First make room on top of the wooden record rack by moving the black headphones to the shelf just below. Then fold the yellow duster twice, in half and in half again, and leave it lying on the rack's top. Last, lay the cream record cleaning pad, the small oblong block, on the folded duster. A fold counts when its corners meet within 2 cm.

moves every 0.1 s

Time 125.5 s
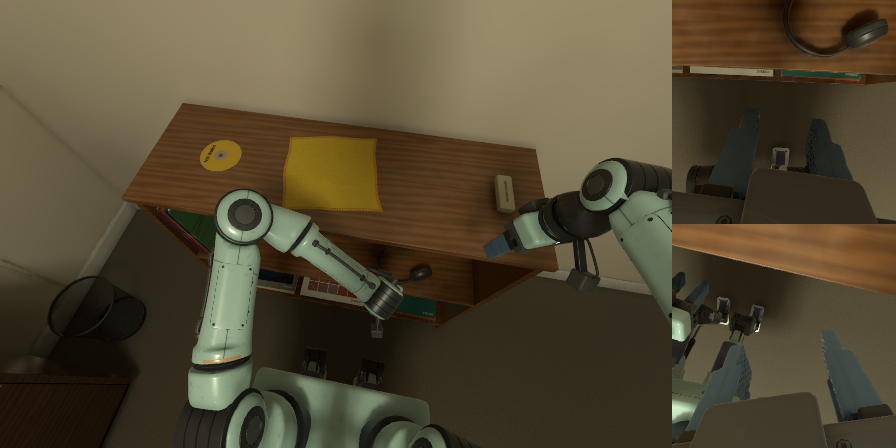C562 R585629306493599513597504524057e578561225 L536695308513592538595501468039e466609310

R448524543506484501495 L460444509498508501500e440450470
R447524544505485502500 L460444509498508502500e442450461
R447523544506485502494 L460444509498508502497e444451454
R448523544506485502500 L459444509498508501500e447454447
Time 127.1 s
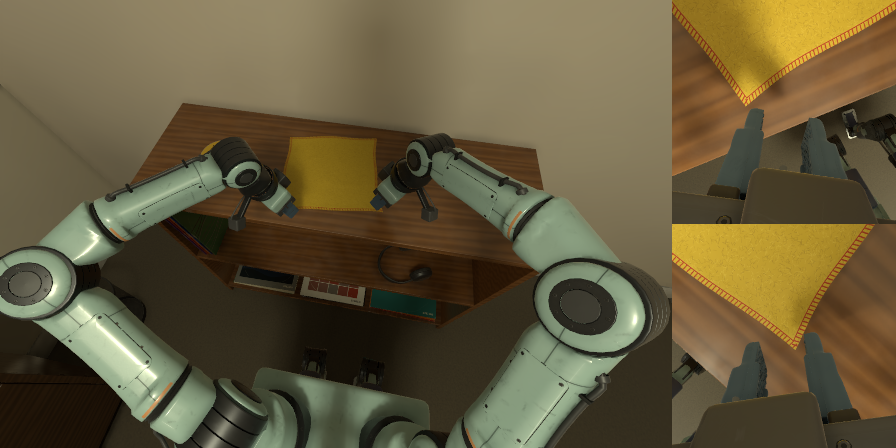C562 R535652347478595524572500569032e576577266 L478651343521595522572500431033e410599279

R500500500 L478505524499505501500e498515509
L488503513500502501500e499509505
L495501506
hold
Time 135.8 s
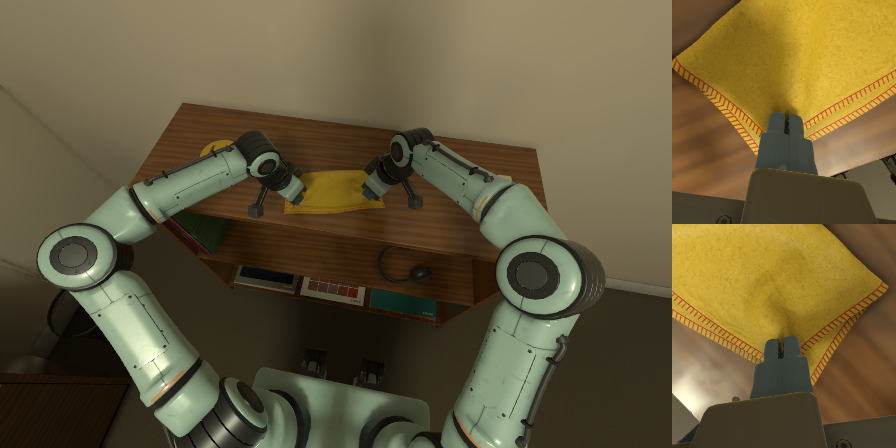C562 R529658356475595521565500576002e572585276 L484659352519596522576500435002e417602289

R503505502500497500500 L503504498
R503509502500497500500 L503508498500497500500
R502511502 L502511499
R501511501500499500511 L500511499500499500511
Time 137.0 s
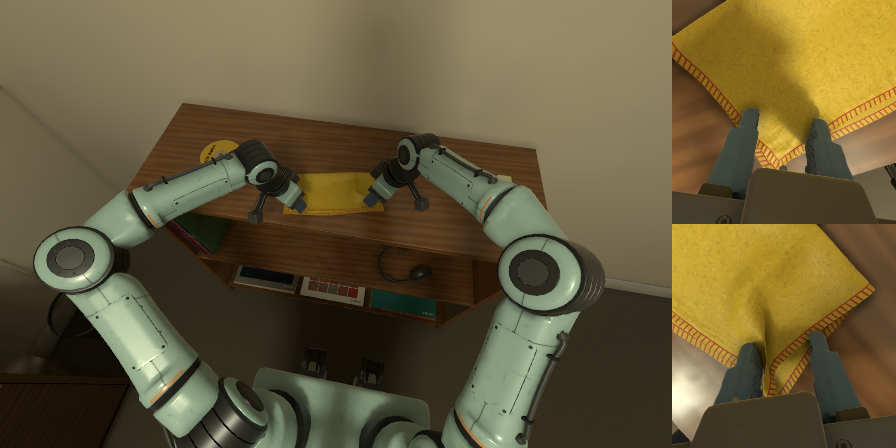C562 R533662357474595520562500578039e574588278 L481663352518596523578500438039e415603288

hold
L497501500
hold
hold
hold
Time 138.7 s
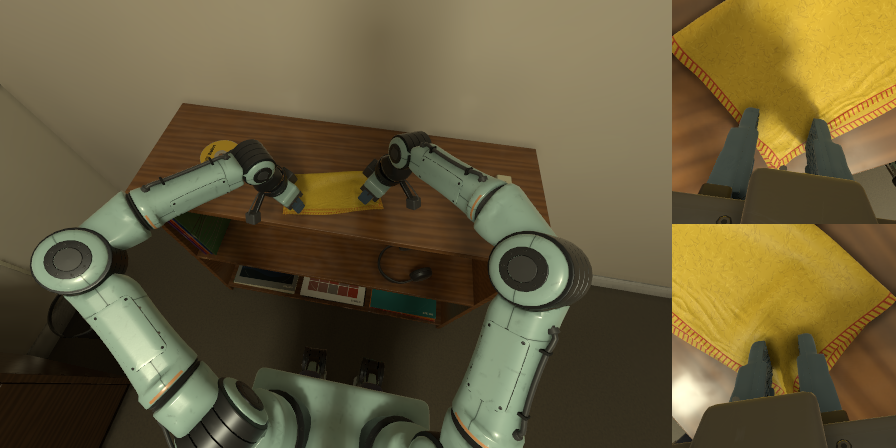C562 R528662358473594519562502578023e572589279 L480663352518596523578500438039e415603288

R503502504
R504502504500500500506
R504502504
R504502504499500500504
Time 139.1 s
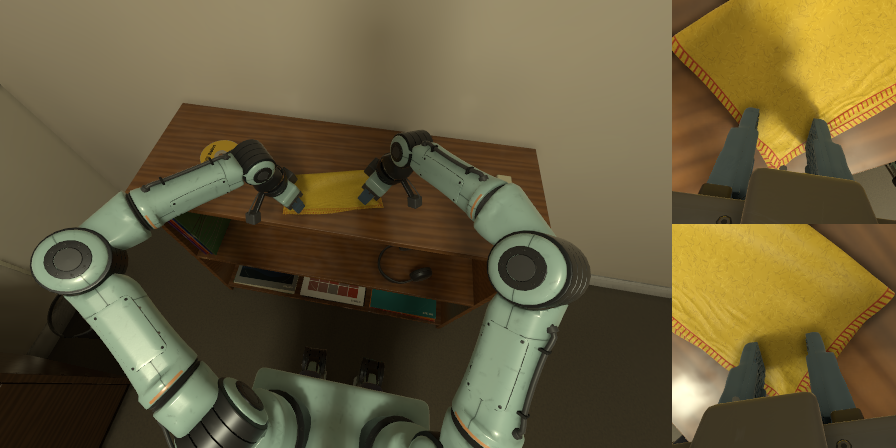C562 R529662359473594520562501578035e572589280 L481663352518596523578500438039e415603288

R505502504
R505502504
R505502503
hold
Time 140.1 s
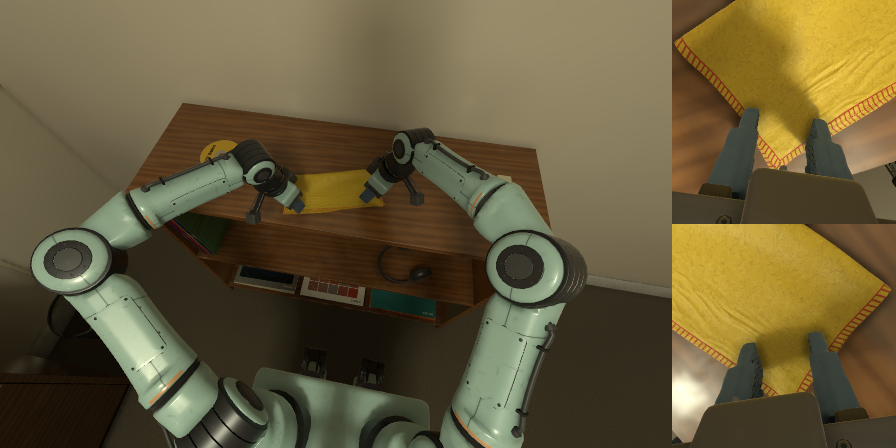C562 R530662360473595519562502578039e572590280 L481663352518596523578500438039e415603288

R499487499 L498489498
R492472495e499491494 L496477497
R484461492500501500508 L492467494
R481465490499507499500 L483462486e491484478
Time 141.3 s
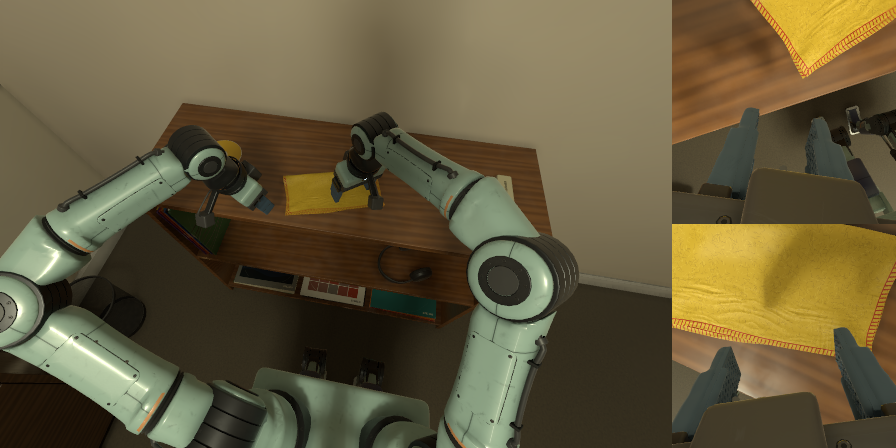C562 R516649352488597520591502542076e560581275 L466643339518596523578500438039e406595270

R480500489497522497506
R480500489497521497500
R482499489497520498500
R486500491497516499500
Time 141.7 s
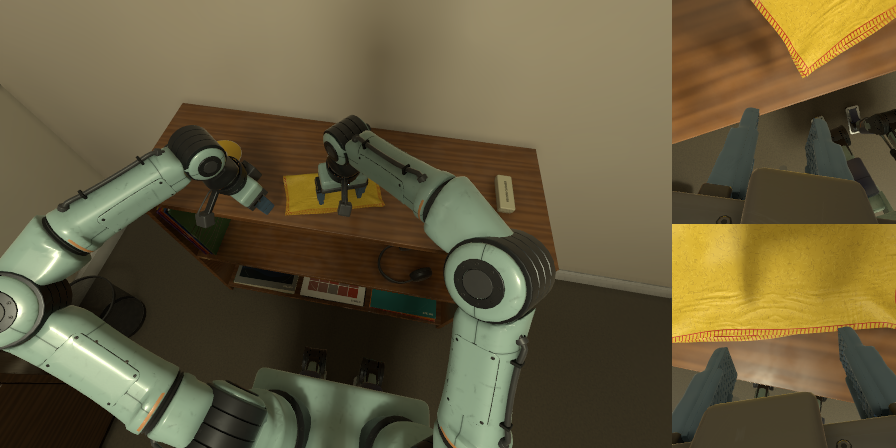C562 R509649348496598519598501518082e553580275 L466643339518596523578500438039e406595270

R490501494498511499500
hold
R498500499500502499503
hold
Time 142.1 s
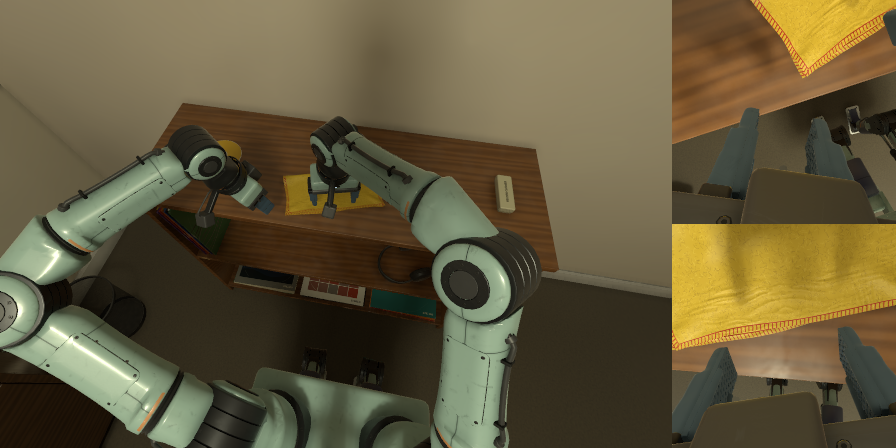C562 R507649346499598517600500508082e550580275 L466643339518596523578500438039e406595270

R500500500500500500500
hold
hold
hold
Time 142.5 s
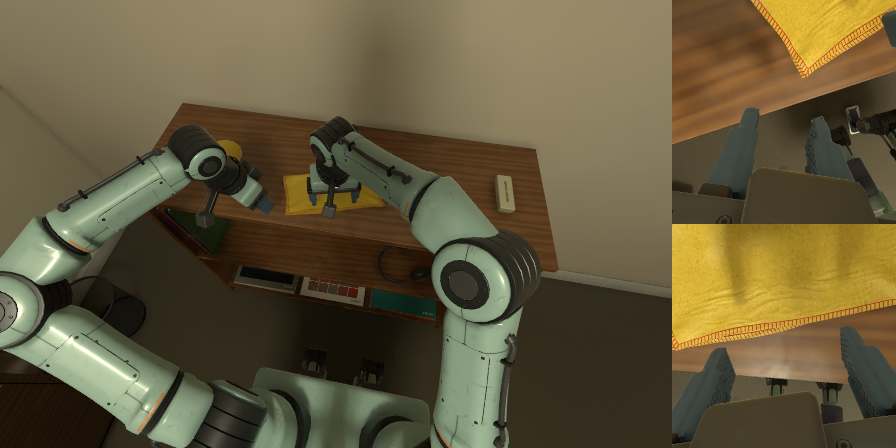C562 R507649346499598517600500508085e550580275 L466643339518596523578500438039e406595270

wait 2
R500502503499500500500
R499506508497500500500
R498513516495499500500
R497519524492498499500
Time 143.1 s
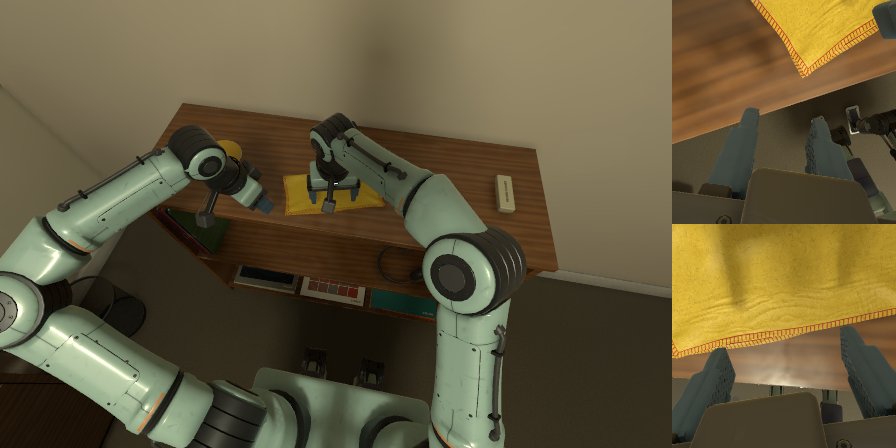C562 R506651349499599514600500508085e548583278 L466643339518596523578500438039e406595270

R497523529491498499500
R497524529491498499500
R498523522493499500500
R499521514
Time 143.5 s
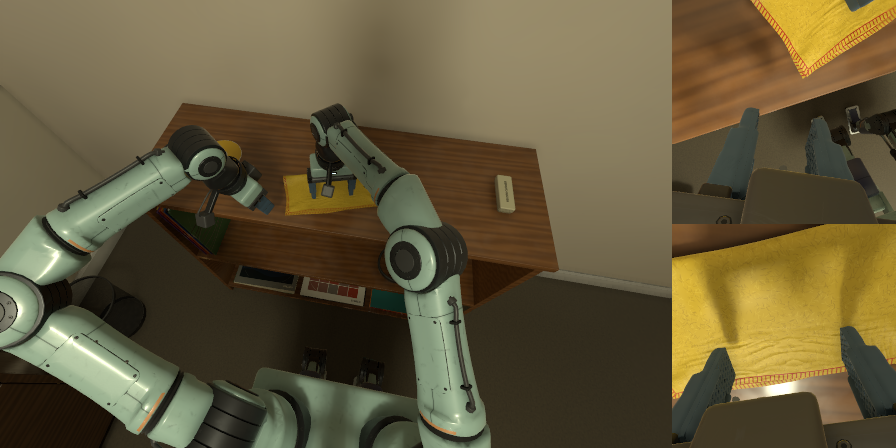C562 R505659358499600504599500511085e540598288 L466643339518596523578500438039e406595270

R499517507
R500514503
hold
R500505500500500499487
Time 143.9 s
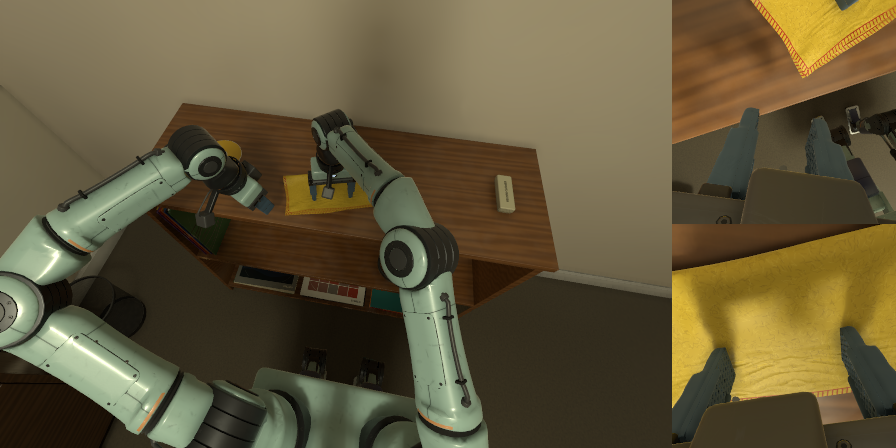C562 R505663359499600503599500510084e539602290 L466643339518596523578500438039e406595270

R501501500
R503501500500500500490
R505501501500500500490
R506501501500500500490
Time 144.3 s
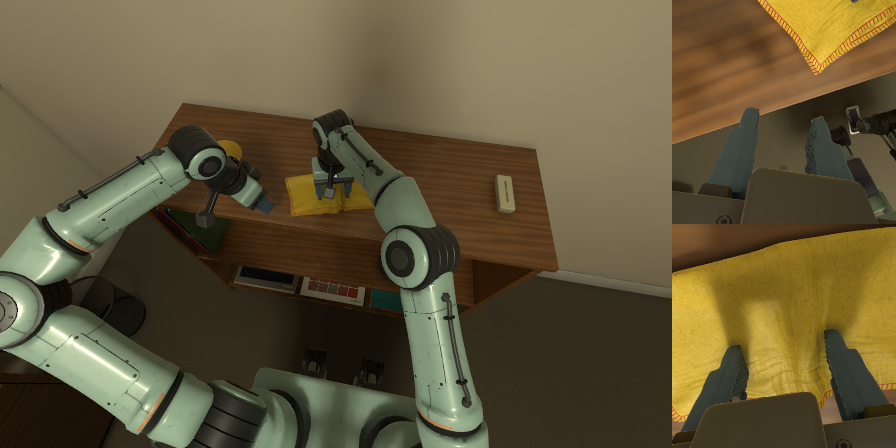C562 R506664359500600503599500510053e539602290 L466643339518596523578500438039e406595270

R505501501500500500490
R505501501500500500490
R505501501500500500490
R506501501500500500490
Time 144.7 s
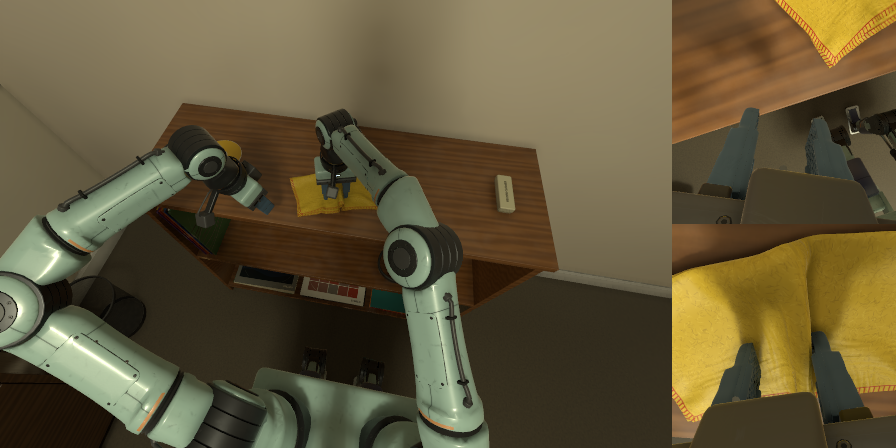C562 R508664360500600503599500511033e540602290 L466643339518596523578500438039e406595270

R506501501500500500490
R506501501500500500490
R506501501500500500490
R506501501500500500490
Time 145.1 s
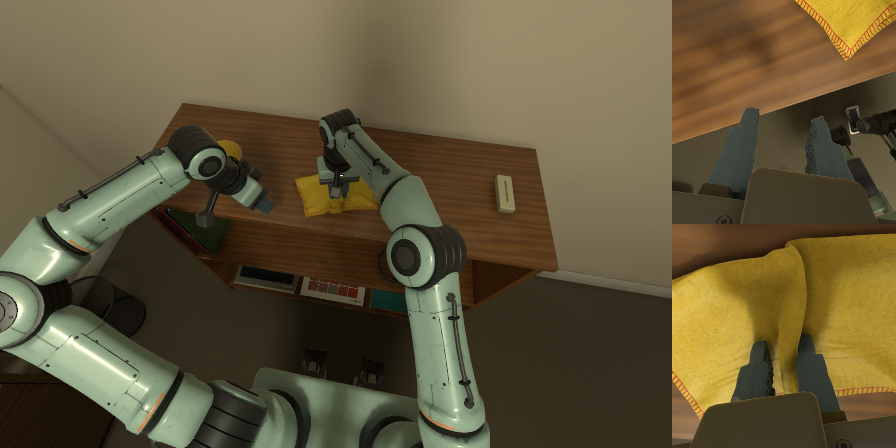C562 R510664360500600503599500511013e541601290 L466643339518596523578500438039e406595270

R506501501500500500490
R505501501500500500494
R504501500500500500494
hold
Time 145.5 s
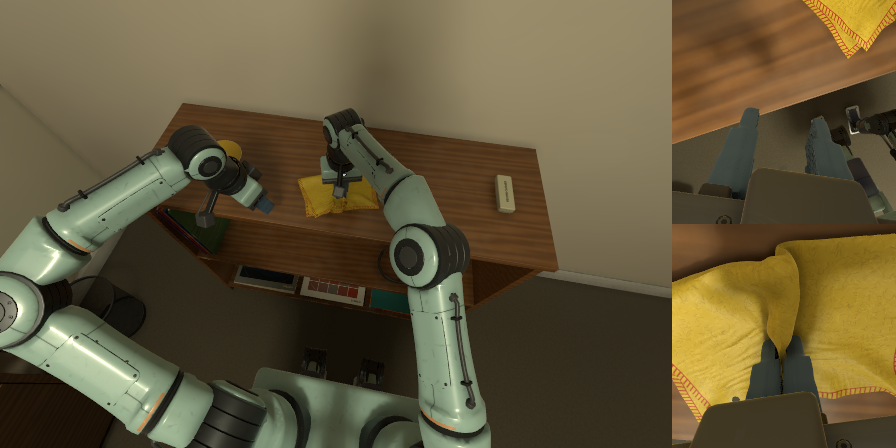C562 R511664360499600503599500511006e542601290 L466643339518596523578500438039e406595270

hold
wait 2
R500495499500500501500
R500488496500500503500
R500475492499500507500
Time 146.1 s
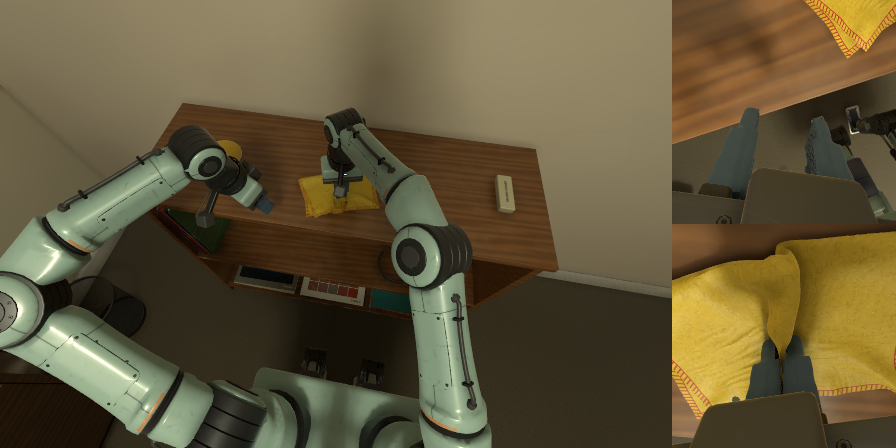C562 R511662359498600503599502511006e543600290 L466643339518596523578500438039e406595270

R500463488499500511500
R499454486499500514500
R500450485499500516500
R500450484498500517500
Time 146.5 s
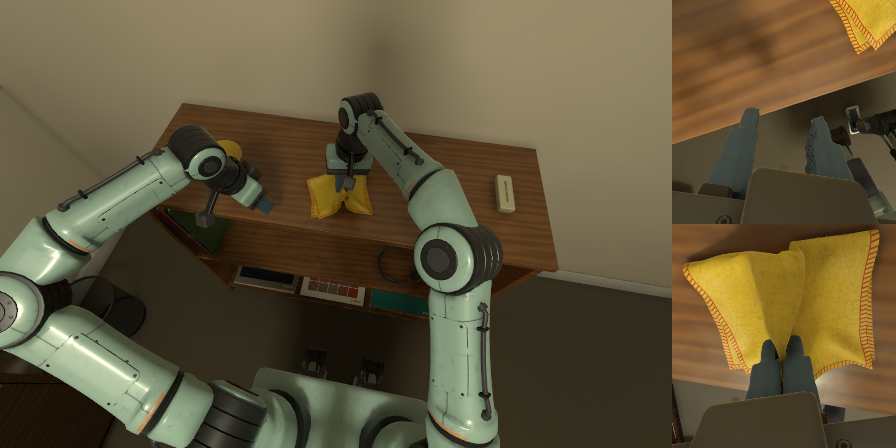C562 R511649355484599502598516510006e550592285 L466643339518596523578500438039e406595270

R504455485498500518500
R508470489497500519500
R514488495497500520500
R521504500497500521500
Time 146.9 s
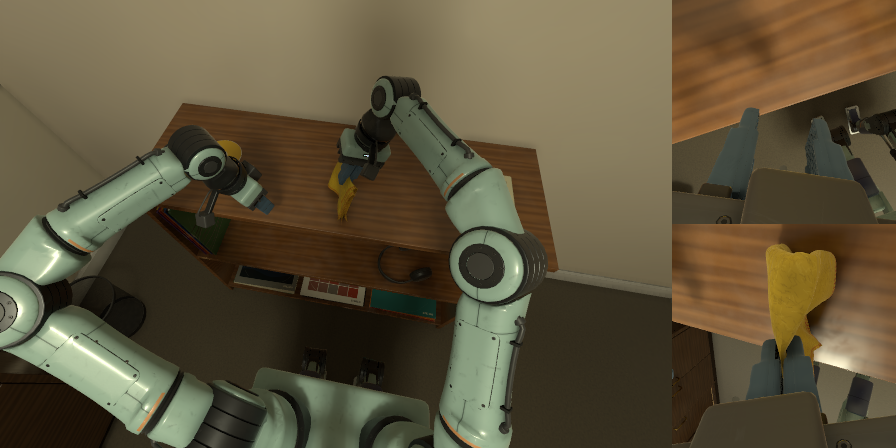C562 R513637351463593499593537510006e560588281 L466643339518596523578500438039e406595270

R526513503498500521500
R532517503498500520500
R534520503498500519500
R535520504498500518500
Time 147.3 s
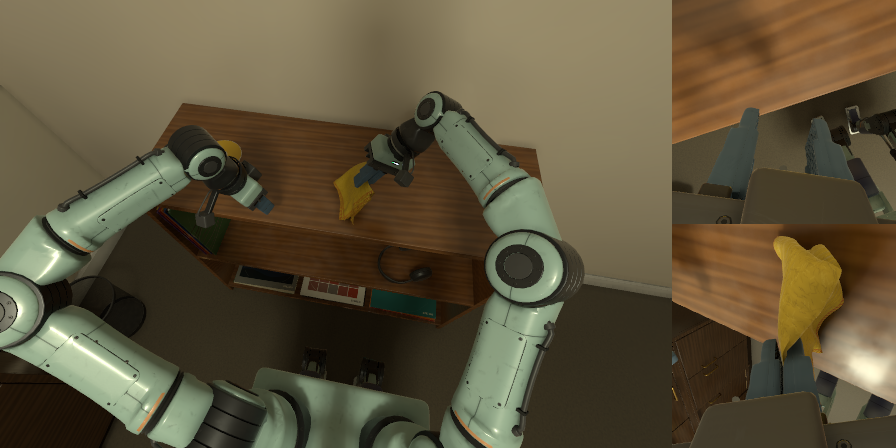C562 R523642352443582497581557509006e573591281 L466643339518596523578500438039e406595270

R535521504498500517500
R534522504499500513500
R533522503499500510500
R532523503499500507500
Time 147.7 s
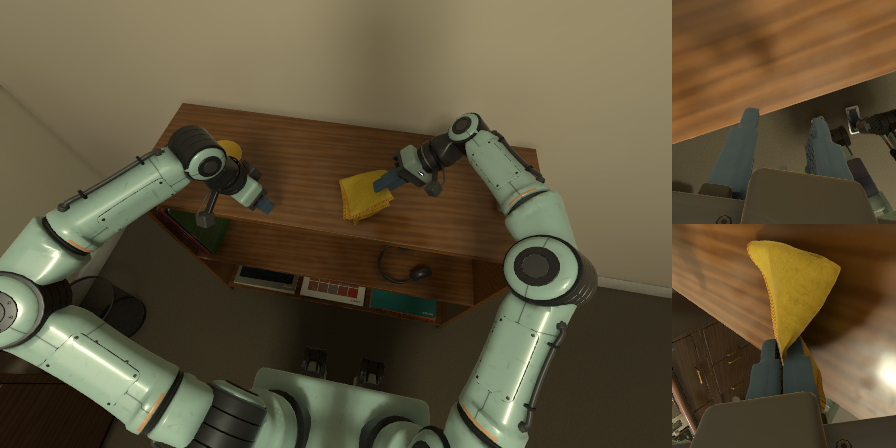C562 R534649353430571496571570507006e582599282 L466643339518596523578500438039e406595270

R531524503499500505500
R531524504500500505500
R530524503500500504500
R525520503500500504500
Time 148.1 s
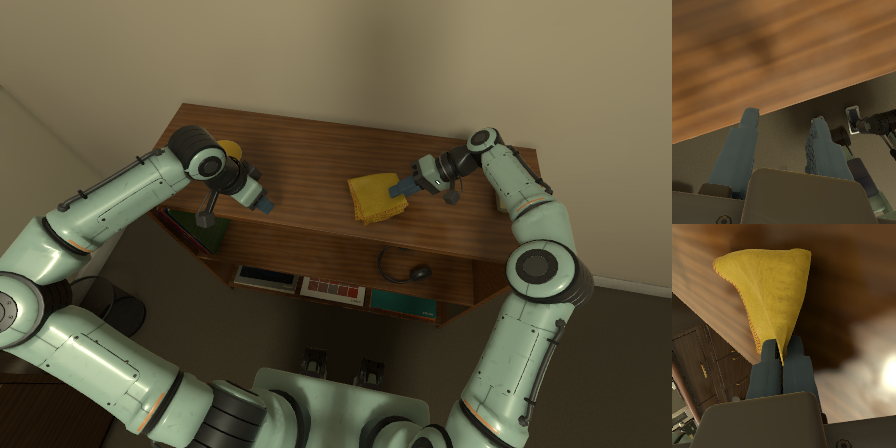C562 R545657355425566496566575507006e587607283 L466643339518596523578500438039e406595270

R518515502499500503512
R508506501
R501499500
hold
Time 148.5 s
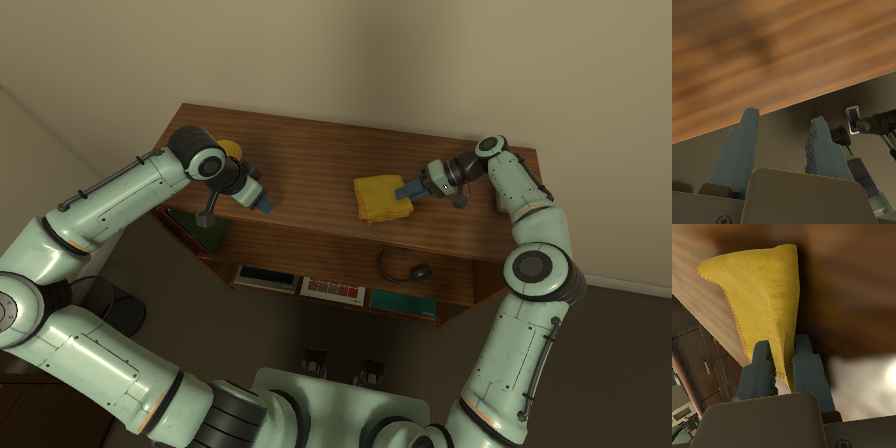C562 R549660355423564495564577506018e589611284 L466643339518596523578500438039e406595270

L500500500
hold
hold
R504496499 L505501500501499499500
R509492498 L513503500502497499505
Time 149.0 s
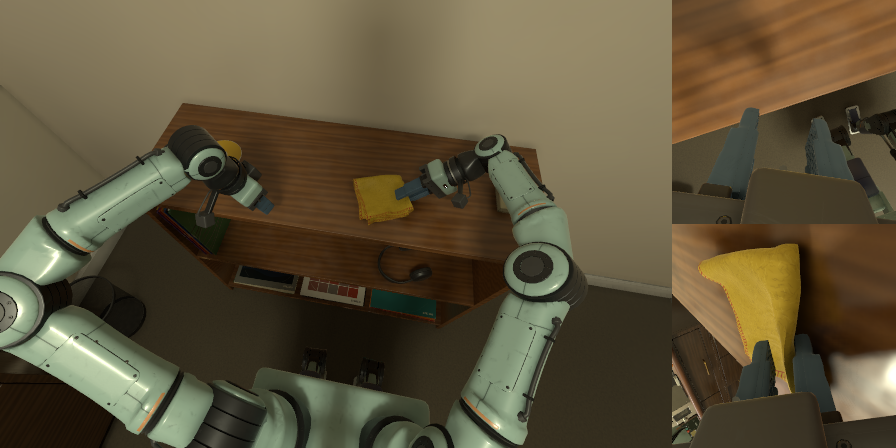C562 R549660355424564495564577506018e589610284 L466643339518596523578500438039e406595270

R517486497 L526505499503495498500
R523481495 L539508499504493498505
R526478495 L551510499505490497500
R527476494 L558511498506489497505e531478516
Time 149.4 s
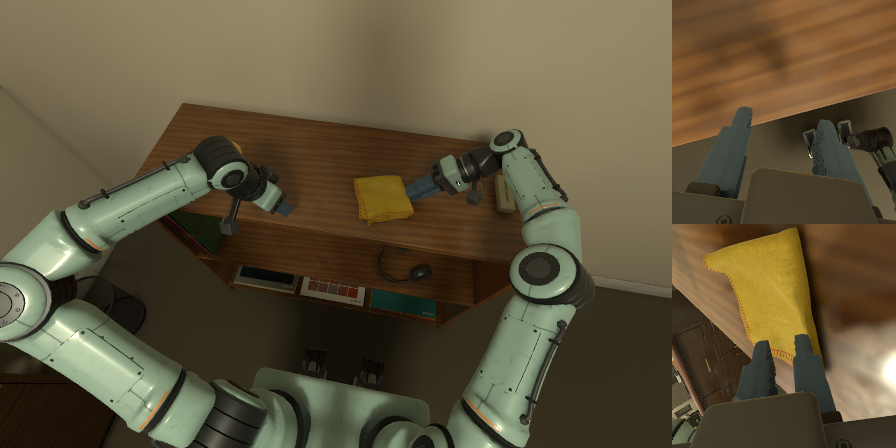C562 R556654354424564495564577506018e590609283 L477645339518594528583501444049e410591272

R523478494501500497500 L562511498507488497500e537477517
R519480494501500492500 L563512498508488496506e541479519
R514481494501500487500 L563512498508488496500e545482521
R511481494502500483500 L563511498507488496505e546489526
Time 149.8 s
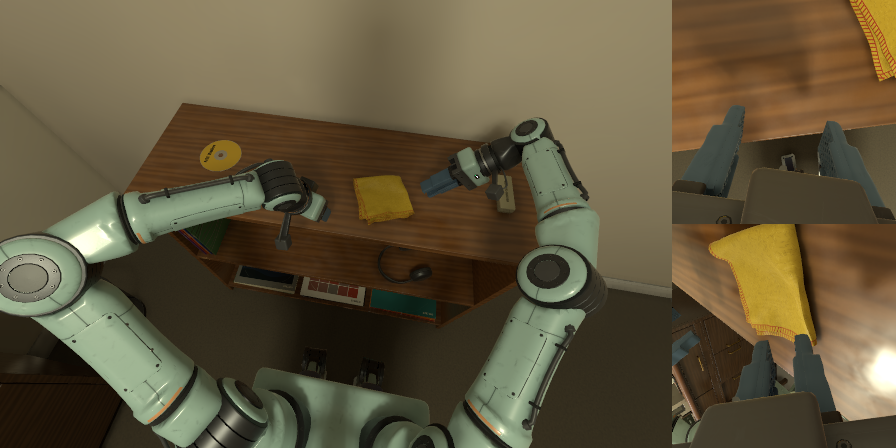C562 R563647352428570496569572507018e590605281 L498649338517591539590502456060e424584279

R509482495502500482500 L562511498507488496500e547498532
R509484495502500483500 L562511498507488496504e547507536
R506487496501500487500 L558511498507489496500
R505491497500500491500 L553510499506490497500
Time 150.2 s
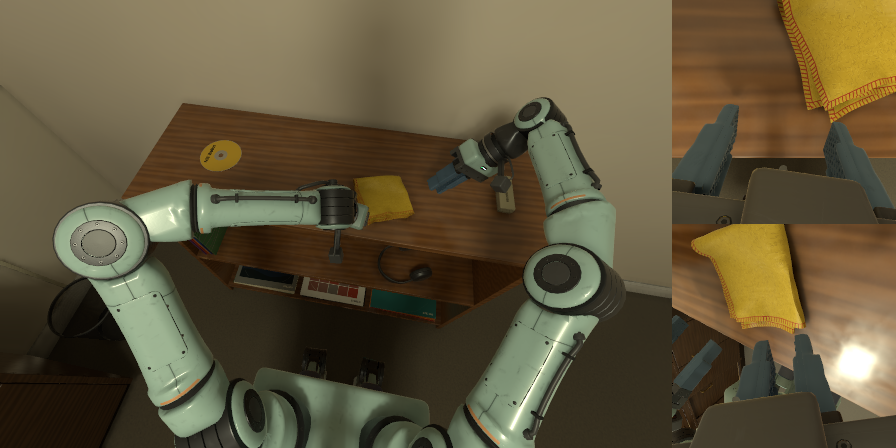C562 R566641350443582498582557508018e587596277 L518653338515587548595501469069e440585290

R502495499500499495500 L541508499505493497500
L528505499504495498500
L514503499
hold
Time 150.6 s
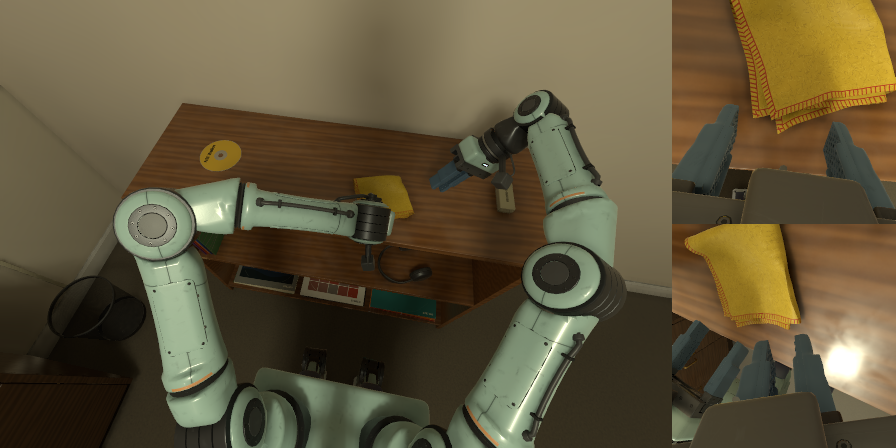C562 R566640350447585497584553509018e586595277 L530655337513584553597500476069e450588296

L501500500
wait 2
L500500500
hold
L500501500500501500500
L500501501500503500500
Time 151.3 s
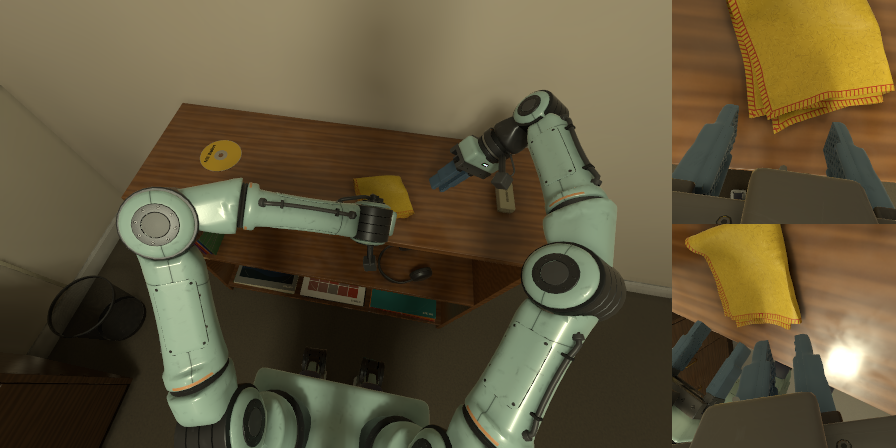C562 R566640350447585497584553509018e586595277 L530655337513584553597500476069e450588296

L500501502500507500495
L500501504500512500500
L500502505501516500494e484505500
L500503506501519500500
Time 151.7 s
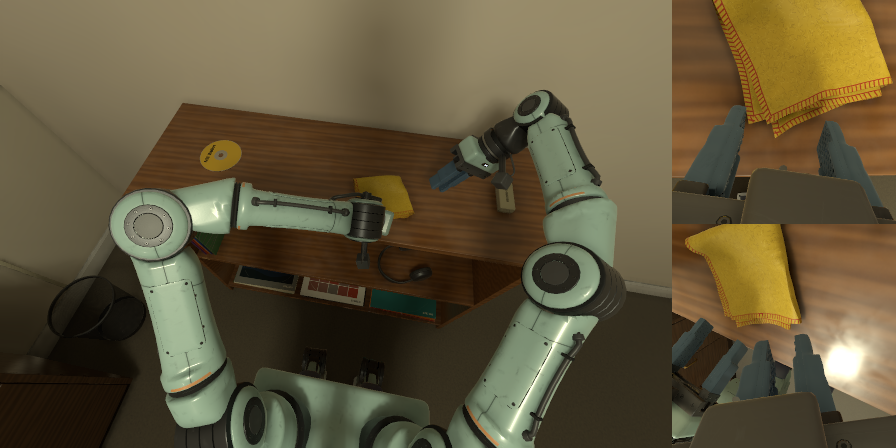C562 R566640350447585497584553509018e586596277 L530656338519583552594500465058e447588296

L500503507501521500495
L499503507501522500500
L499503507501522500494
L499503506501522500500
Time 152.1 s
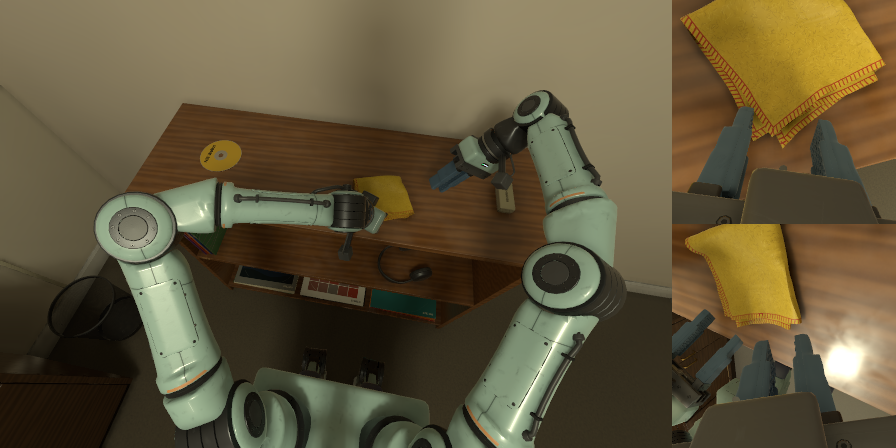C562 R566640350447585497584553509018e586595277 L530657341531583546582501443047e441591296

L499503506501522500494
L499503506501522500500e482518504
L499503506501521500496
L499503505501520500500
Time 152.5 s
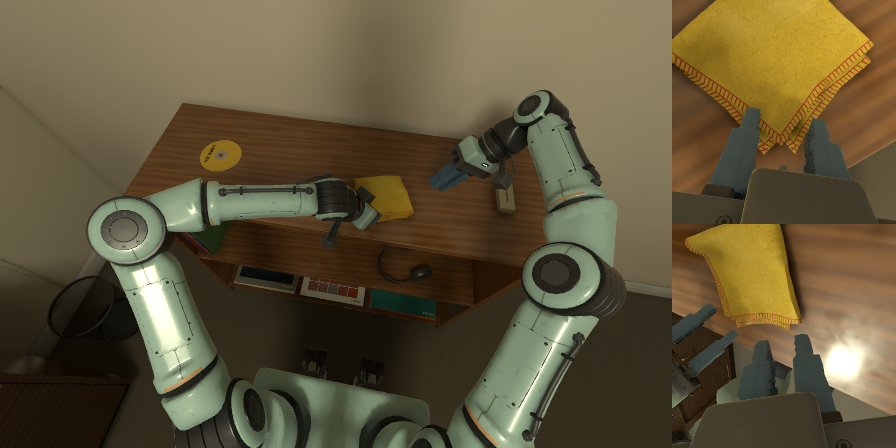C562 R566640350447585497584553509018e586596277 L529658343542582538565502424037e435596297

L500502504501517500500
L500502503501513500500
L500501502500508500500
hold
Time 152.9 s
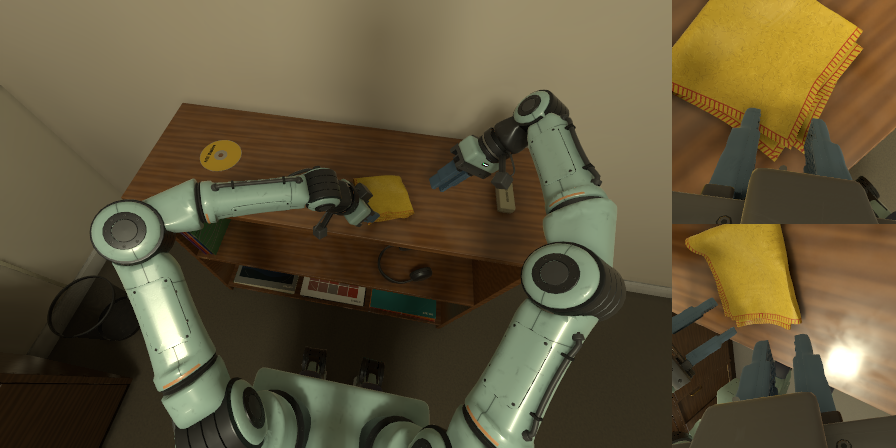C562 R566640350447585497584553509018e586596277 L529658344548582531552502414037e432601298

hold
hold
hold
L500505500500498500497
L500509500501496499500
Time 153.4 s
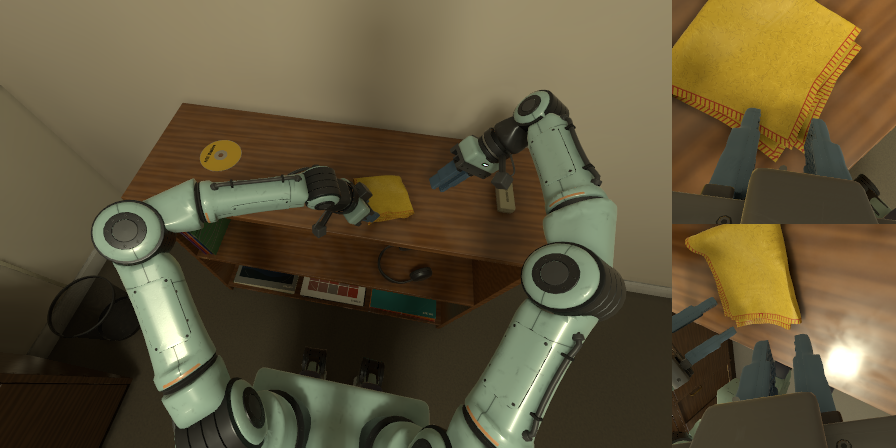C562 R566640350447585497584553509018e586596277 L529659344548582530551502414034e432601298

L501512500
L501510500
L500507500500499500500
L500503500500500500497
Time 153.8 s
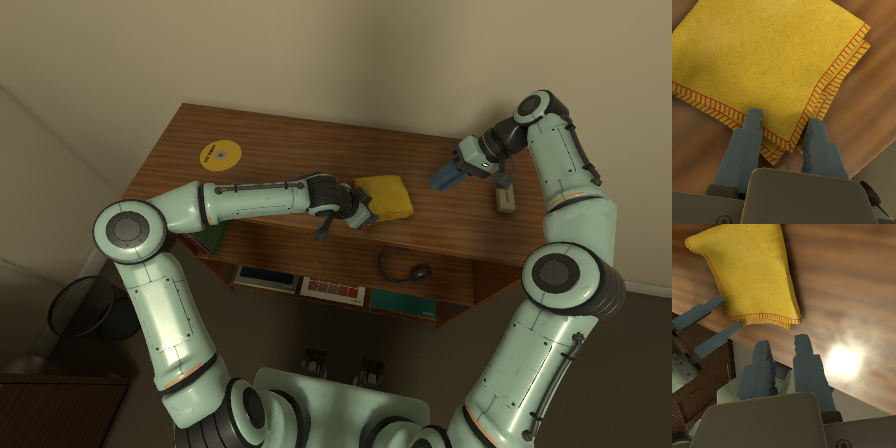C562 R566640350447585497584553509018e586596277 L530662344548581533554502416034e432601299

L499503500500503501500
L498503500500508501497
R500500500 L498503500499513501500
L497503500499516500497
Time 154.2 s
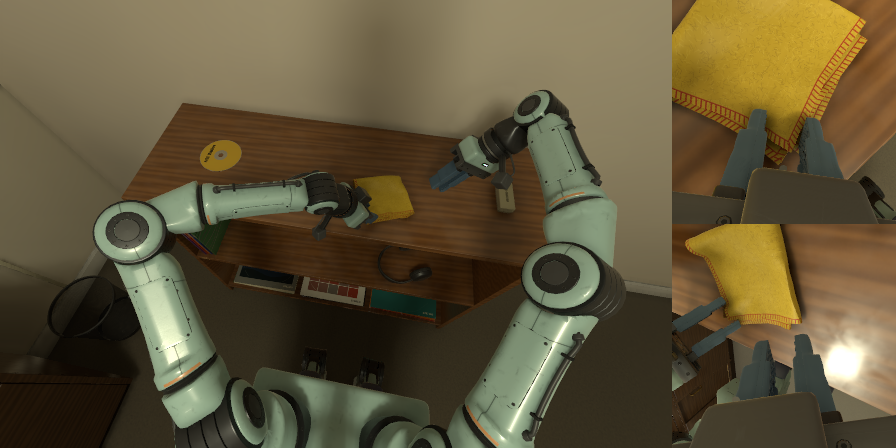C562 R566640350447585497584553509018e586596278 L530662344550581530548503412028e431603299

L497503500499518500500e490525507
L497503499500520500500
L496503499500520501500
L497503499500519501500
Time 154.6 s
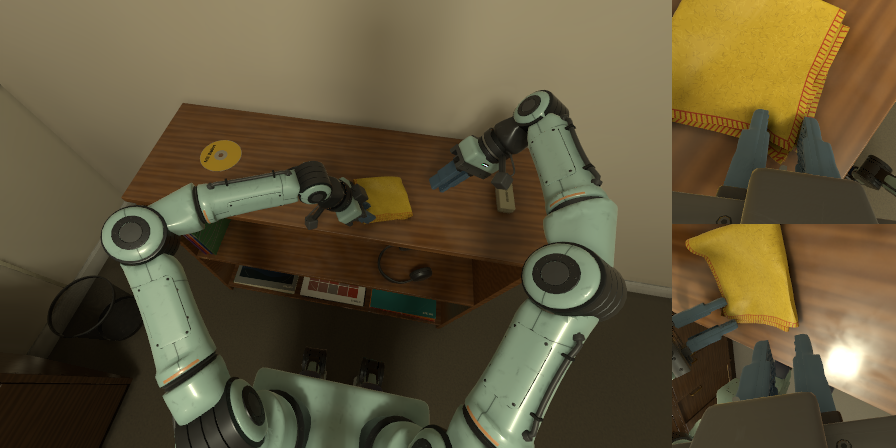C562 R566640350447585497584553509018e586595277 L529662344555581518528503404026e429610301

L497503500500513501500
L498503500
hold
hold
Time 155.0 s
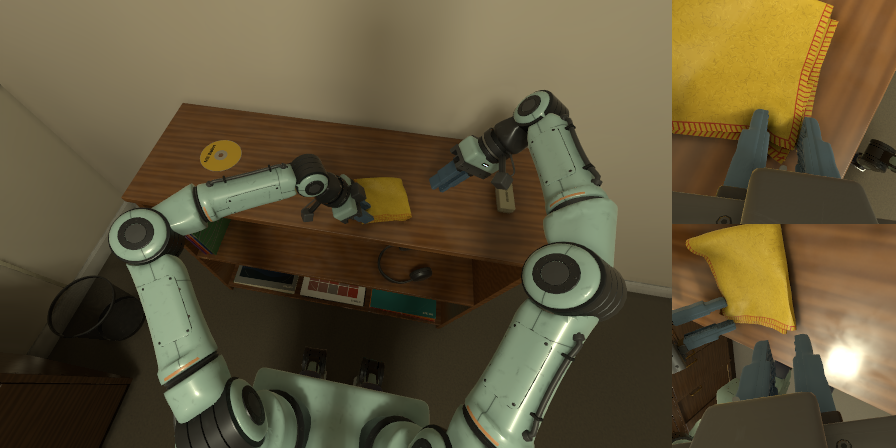C562 R566640350447585497584553509018e586595277 L528662343557582512517503401026e428614302

R504501500500501498503 L498498500500500500503
R510503501501503496510 L497493500500500501509
R521505502502505491500 L495487498499499501500
R532507502503507488510 L493483496499496502513e498488494
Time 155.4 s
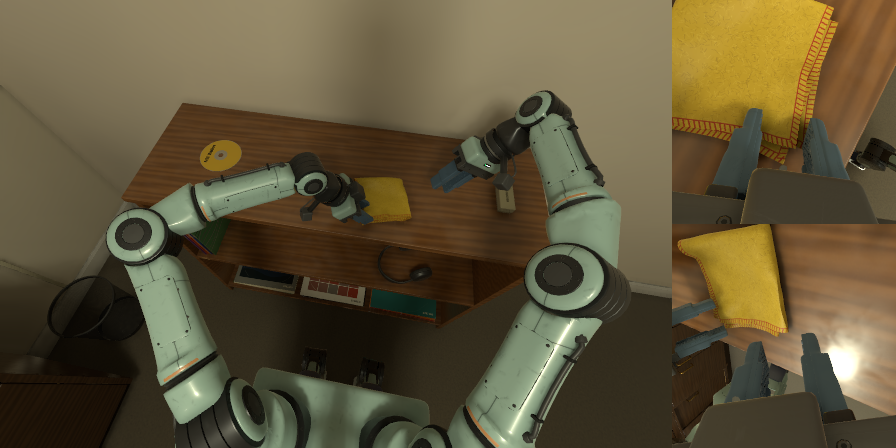C562 R569641350450587500586550507028e587594276 L528660343556582512517503401035e428613302

R541510502503509484500 L488485492497492505500
R546511503504510482509 L484488489497487507514
R548511503504510481500 L480490486496485509500
R549510503504510480510 L479492485495483509514
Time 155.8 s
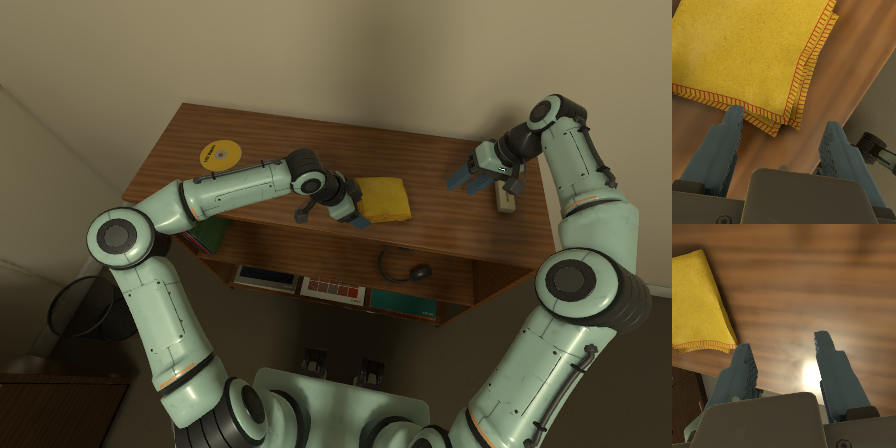C562 R583644351468594508595532499047e587591273 L523655340549586516529501404062e427604297

R550510503504510480500 L478492484495483509500
R549509503504511480509 L478493484495483509511
R547510503504510481500 L479493485495484509500
R544510502504510483500 L481493486496486508504e502479486
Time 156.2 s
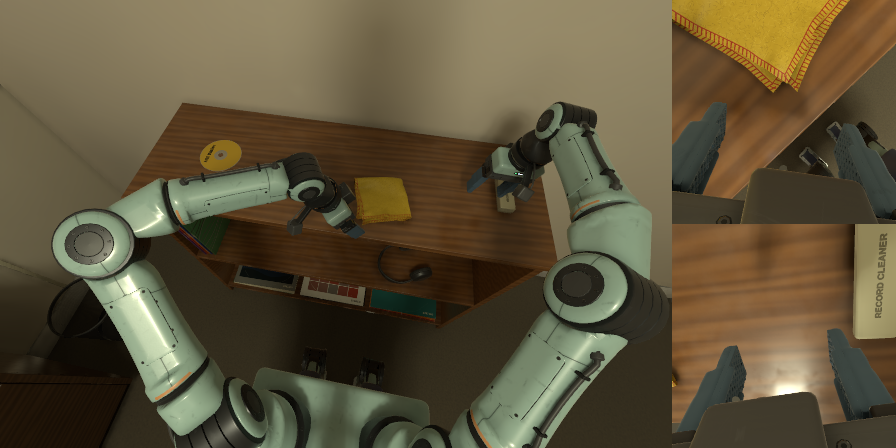C562 R600647352492599514599510488066e588588270 L515653335536591519547500412087e427594291

R544514502503507488500e508503498 L486494490497489506500e502485490
R544517502 L490496493498493504500
R538518501
R528514501
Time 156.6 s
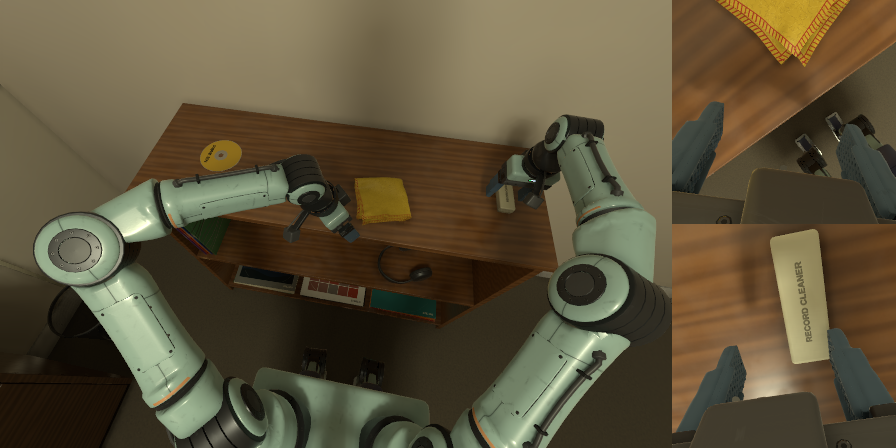C562 R615653352503598517598500482066e591591271 L511651332529594520556500417091e427590288

R514507500
hold
hold
hold
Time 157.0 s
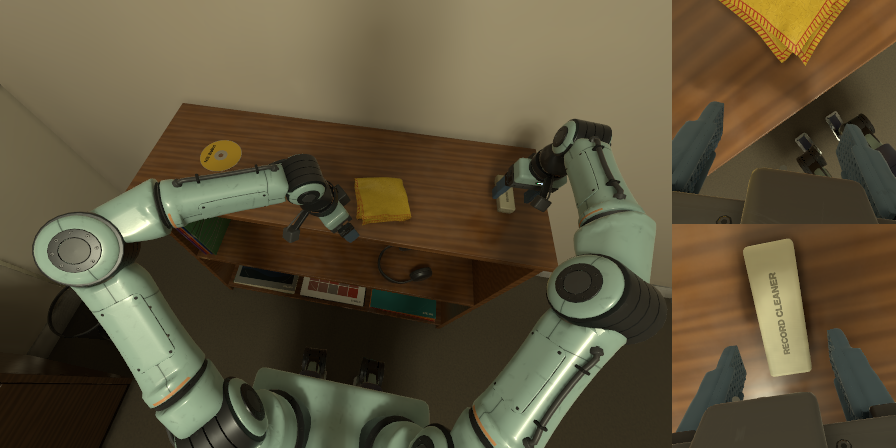C562 R618655352503598517598500483066e592593272 L511651332529594520556500417091e427590288

L503502502500501499495
L506503505501504498482
L513507510503508495500
L519509514504512492485
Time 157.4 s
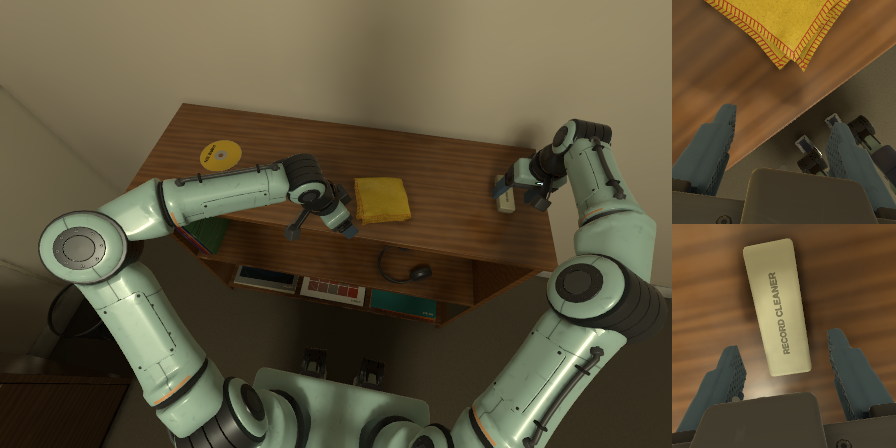C562 R618655352503598517598500483066e592593272 L513652333531593519553500415073e427592289

L525512517505515490500
L527513519506516489487
L527513520506516489500
L526512518506515489496
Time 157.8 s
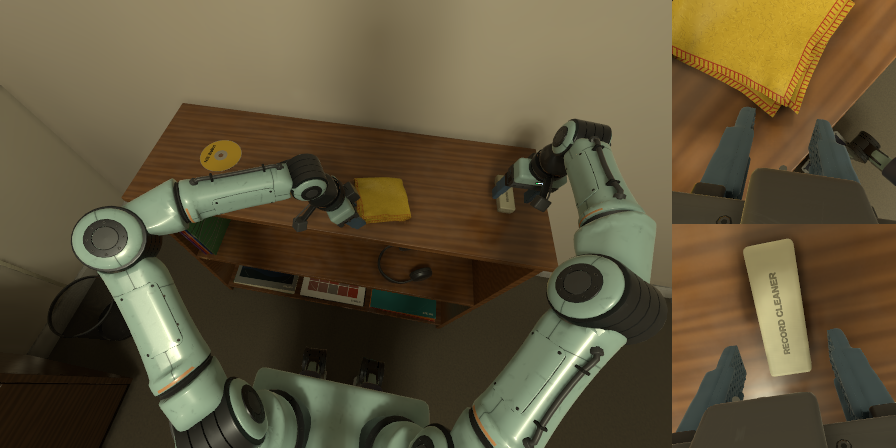C562 R618654352503598517598500483066e592593272 L522656339546587518537500407045e427602296

L520509515505512491500
L514506510503508494500
L507503505502504497500
hold
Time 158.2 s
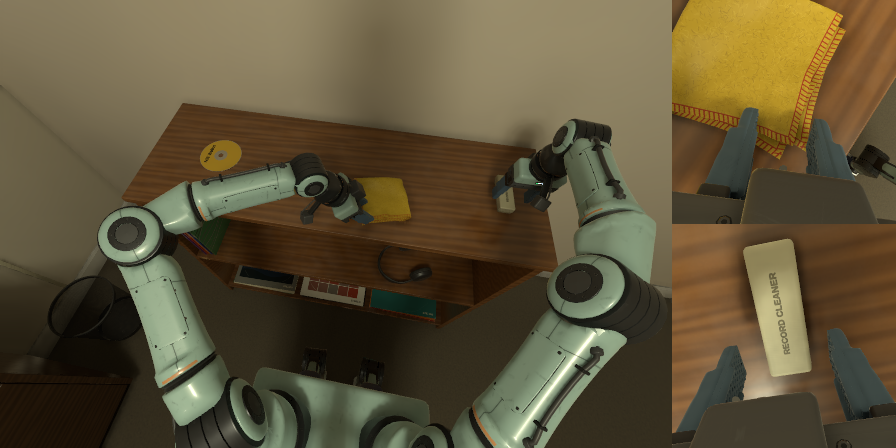C562 R618654352503598517598500483066e592593272 L527659343554582516526501403041e428609300

hold
hold
L499503500500502500500
L499507500500503499500
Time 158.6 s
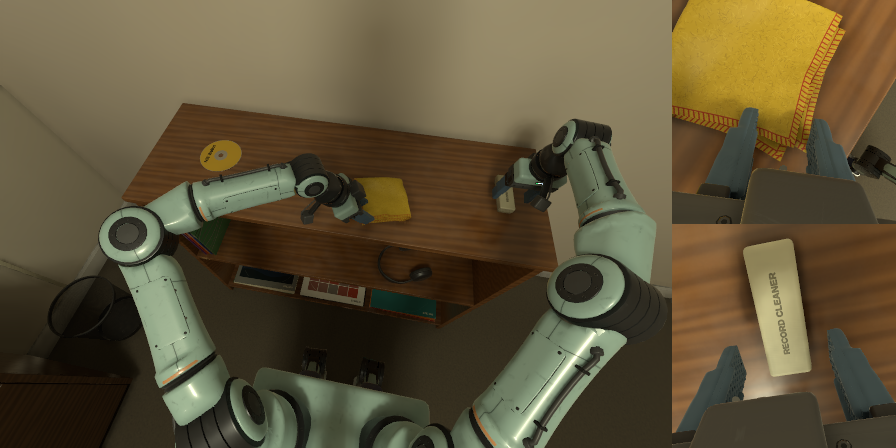C562 R618655352503598517598500483066e592593272 L527659343555582516525502403041e428609300

L499509500
L499509501e498510502
L500506500
L500503500500500500495
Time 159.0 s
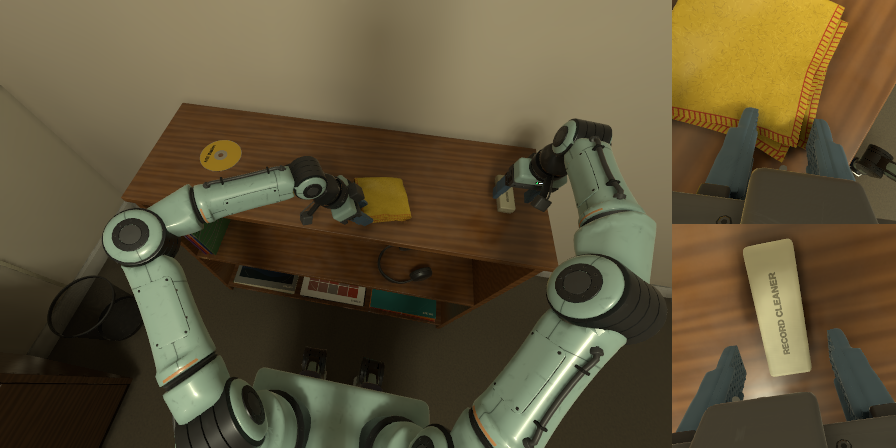C562 R618654352503598517598500483066e592593272 L527661344556582515523502403041e427612301

L500502499500500501492
L500502498500500501493
L500502497
L500502497500499500497
